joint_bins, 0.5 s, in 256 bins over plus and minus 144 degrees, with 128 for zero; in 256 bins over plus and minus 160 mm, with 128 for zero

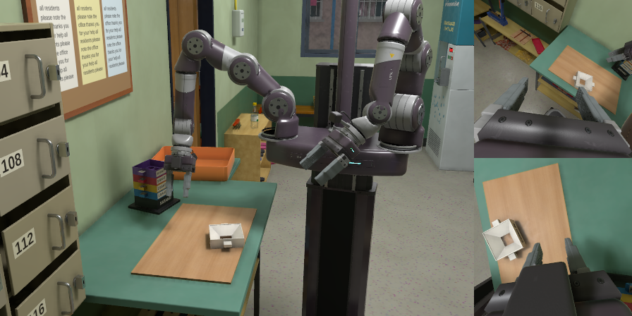R joints 75 46 5 125 -95 -25 11, 236 -479 944, 42 8 -90, 17 -99 0, 47. L joints -17 -11 42 131 -57 -36 -153, 336 -14 1110, 39 -64 -67, -81 -57 8, 94. Torso joints 805. Base. Camera 1483 212 1515, -89 -34 -30, -36 93 0

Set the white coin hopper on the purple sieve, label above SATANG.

111 129 135 136 166 122 96 127 128 128 128 128 128 128 128 255 129 128 128 128
